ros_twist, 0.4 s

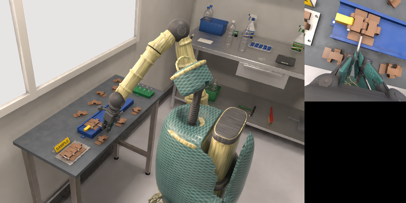R 524 63 50, 30 1 -95, 2 -100 0, 8. Base. Camera -268 1087 1100, 38 -75 -55, -86 -50 9

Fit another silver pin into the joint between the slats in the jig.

twist: {linear: {x: 0.011, y: -0.002, z: -0.004}, angular: {x: 0.00, y: 0.00, z: 0.00}}
gripper: {position: 0.000}
cmd_vel: {linear: {x: 0.000, y: 0.000}, angular: {z: 0.000}}
